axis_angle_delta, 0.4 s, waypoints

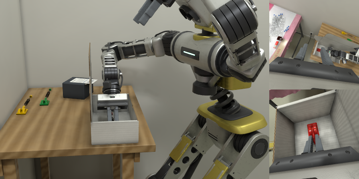R 393 -34 22, 18 62 -77, 96 -28 0, 10. L 361 118 411, 61 -8 -79, -14 -99 0, 45. Base. Camera 747 964 485, -38 -88 -29, -92 40 1

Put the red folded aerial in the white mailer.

right position: 0.0 -0.1 0.0; rotation: -0.08 -0.23 -0.97 0.3; gripper: 2.1
left position: 0.0 0.0 0.0
base: 0.0 0.0 0.0
